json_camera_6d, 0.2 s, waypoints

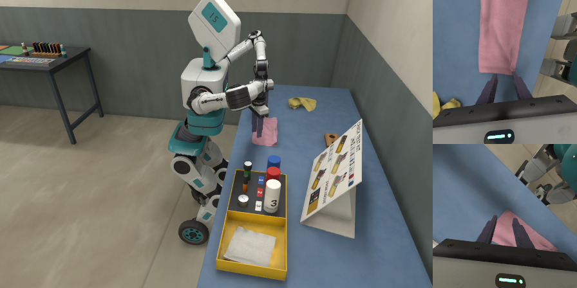R 208 -60 1515, 3 82 57, -36 -53 77, 45. L 263 -211 1726, 7 83 56, -99 12 -5, 42. Base. Camera 888, -1 -82 -57
{"right": {"position": [0.208, -0.060, 1.515], "rotation": [-0.934, 0.226, -0.277, -0.356, -0.526, 0.772], "gripper": 0.045}, "left": {"position": [0.263, -0.211, 1.726], "rotation": [0.109, 0.548, -0.830, -0.992, 0.119, -0.052], "gripper": 0.042}, "base": [0.000, 0.000, 0.000]}

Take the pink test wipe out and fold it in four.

{"right": {"position": [0.207, -0.061, 1.514], "rotation": [-0.867, 0.292, -0.404, -0.498, -0.485, 0.719], "gripper": 0.045}, "left": {"position": [0.269, -0.213, 1.725], "rotation": [0.179, 0.549, -0.816, -0.983, 0.140, -0.121], "gripper": 0.042}, "base": [0.000, 0.000, 0.000]}
